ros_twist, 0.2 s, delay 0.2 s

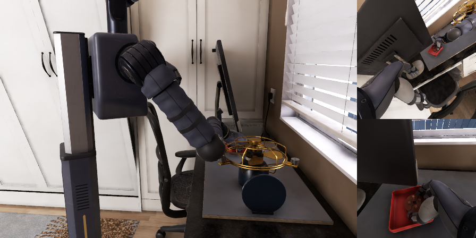R 629 8 30, 41 46 -79, 75 -66 0, 36, tips 16 12 124, 15 81 125, 6 45 63, -10 43 56, -22 42 51. L 409 319 324, 0 0 -100, -87 49 0, 56, tips 15 -11 125, 24 -82 125, 6 -82 125, -10 -40 66, -22 -39 59. Base. Camera -117 -932 454, 41 89 -23, 91 -42 -2

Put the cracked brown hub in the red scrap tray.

right_twist: {linear: {x: 0.000, y: 0.000, z: 0.000}, angular: {x: 0.00, y: 0.00, z: 0.00}}
right_gripper: {position: 0.040}
right_thumb: {thumb_x: 0.000, thumb_y: -0.038, thumb_z: 0.001}
right_index: {index_x: -0.001, index_y: 0.040, index_z: 0.001}
right_middle: {middle_x: 0.000, middle_y: 0.000, middle_z: 0.000}
right_ring: {ring_x: 0.000, ring_y: 0.000, ring_z: 0.000}
right_little: {little_x: 0.000, little_y: 0.000, little_z: 0.000}
left_twist: {linear: {x: 0.002, y: 0.000, z: 0.001}, angular: {x: 0.00, y: 0.00, z: 0.00}}
left_gripper: {position: 0.056}
left_thumb: {thumb_x: 0.000, thumb_y: 0.000, thumb_z: 0.000}
left_index: {index_x: 0.000, index_y: 0.000, index_z: 0.000}
left_middle: {middle_x: 0.000, middle_y: 0.000, middle_z: 0.000}
left_ring: {ring_x: 0.000, ring_y: 0.000, ring_z: 0.000}
left_little: {little_x: 0.000, little_y: 0.000, little_z: 0.000}
cmd_vel: {linear: {x: 0.000, y: 0.000}, angular: {z: 0.00}}
